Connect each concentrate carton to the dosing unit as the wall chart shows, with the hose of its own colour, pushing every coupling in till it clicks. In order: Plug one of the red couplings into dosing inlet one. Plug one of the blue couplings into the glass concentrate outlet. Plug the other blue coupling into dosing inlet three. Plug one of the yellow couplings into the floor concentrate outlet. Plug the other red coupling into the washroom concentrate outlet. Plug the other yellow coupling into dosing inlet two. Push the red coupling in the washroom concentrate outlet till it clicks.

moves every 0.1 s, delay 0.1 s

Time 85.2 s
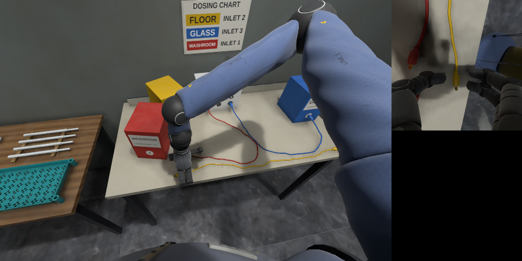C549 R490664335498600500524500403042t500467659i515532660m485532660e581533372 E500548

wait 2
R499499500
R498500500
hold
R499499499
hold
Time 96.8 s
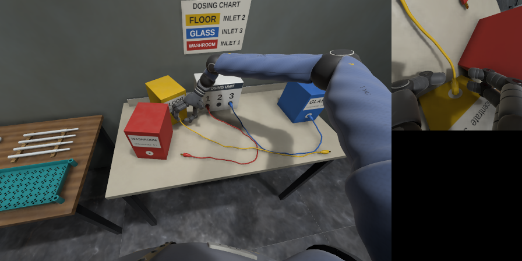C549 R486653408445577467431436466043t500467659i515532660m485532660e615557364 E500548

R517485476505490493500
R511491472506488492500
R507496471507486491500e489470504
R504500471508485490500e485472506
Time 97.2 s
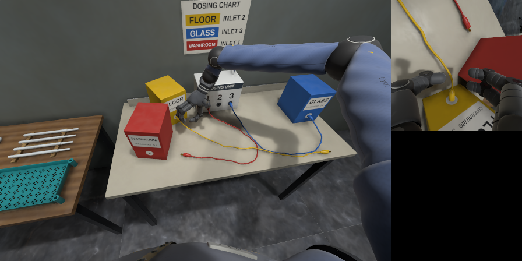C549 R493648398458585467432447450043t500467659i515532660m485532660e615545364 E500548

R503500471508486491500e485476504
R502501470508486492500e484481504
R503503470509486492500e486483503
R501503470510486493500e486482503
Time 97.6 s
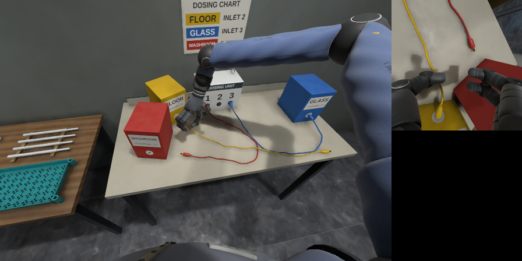C549 R496649385475593472439463430043t500467659i515532660m485532660e610535365 E500548

R500506469509486493500
R500504470510486494500
R500507470510486495500
R500507471510487495500
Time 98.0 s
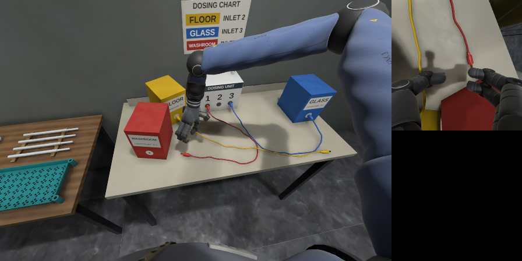C549 R496652374488598482450478416043t500467659i515532660m485532660e605530366 E500548

R501509472510487496500
R500512474510488497500e486498504
R500516478508490498500e486502504
R500519485505494498500
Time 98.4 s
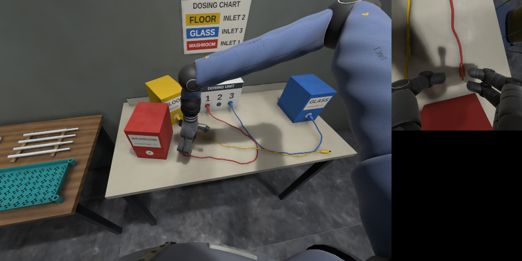C549 R497657363496600495467494406043t500467659i515532660m485532660e599528368 E500548

R500519491503497499500
R499511496
hold
hold
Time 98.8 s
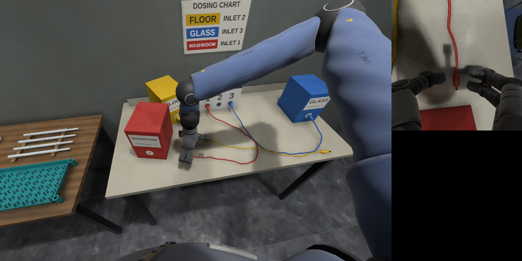C549 R498664359497600501473500404043t500467659i515532660m485532660e595531369 E500548

hold
R499499499
R499502499500499500500t500506500i500495500m500495500
R500508499
R500511499500499500500i500495500
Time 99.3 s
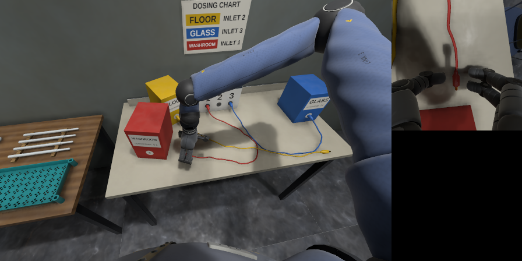C549 R497664359497600501474500404041t500468659i515531660m485531660e595532369 E500548

R500511499t500503500i500495500m500495500
R500509499500499500500t500502500i500495500m500495500
R499507499t500502500i500495500
R499504499t500503500i500495500m500495501
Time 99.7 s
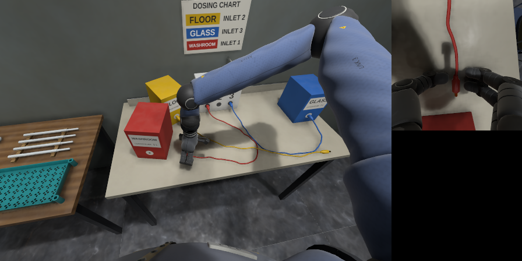C549 R498669359497600500475499403029t500473659i515525660m485525660e595536370 E500548

Rt500503500i500495500m500495500
Rt500503500i500495500m500495500
Rt500503500i500495500m500495500
Rt500503500i500496500m500495500
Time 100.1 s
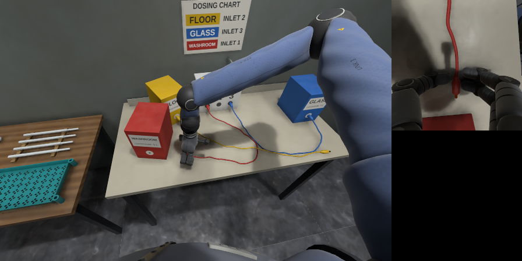C549 R498670359497600500475500403020t500476658i515519660m485519660e594536370 E500548

Rt500504501i500496501m500495500
Rt500504501i500496501m500495500
Rt500504501i500496501m500495500
Rt500498501i500496501m500501500
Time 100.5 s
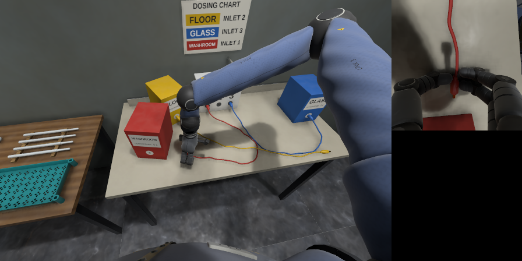C549 R498670359497600500475500403012t500480658i515514660m485515660e594536370 E500548

Rt500498500i500495500
Ri500495500m500501499
Ri500495500
R500501500i500496501
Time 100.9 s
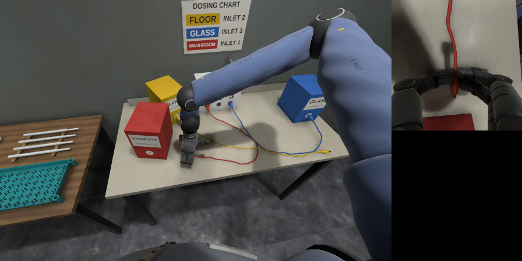C548 R498670359497600500475500403010t500479658i515509660m485515660e595536370 E500548

Ri500496501
Rt500501501i500499501
Rt500508498i500496498m500495498
Rt500515494i500492495m500489495
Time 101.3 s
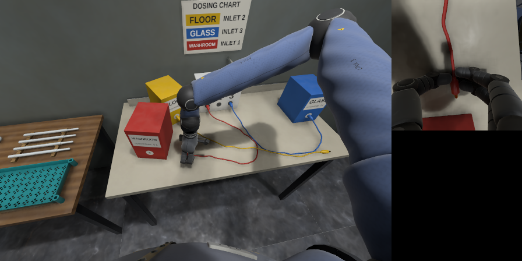C548 R498670359497600500475500403009t500479658i515506660m485515660e595536370 E500548

R499497499t500519490i500487492m500485492
R498489498500501500500m500485492
R496480495500503500500t500515491m500485493e499486498
R493475491500507500500t500511494i500491496m500488495
